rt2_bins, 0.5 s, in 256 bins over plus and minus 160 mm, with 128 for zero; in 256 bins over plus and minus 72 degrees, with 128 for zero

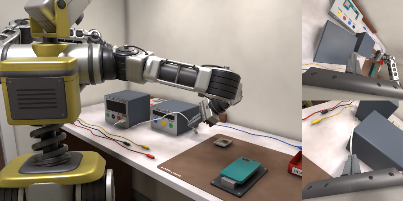R 227 -484 59, 40 63 -67, 89 -10 44, 2. L 433 -205 243, -6 -61 -79, -50 -67 55, 0. Base. Camera -759 -220 435, 96 -9 -26, -10 -100 0

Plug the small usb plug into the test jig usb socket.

0 110 131 132 127 136 124 255 128 128 128 128 128 128 255 128 128 128
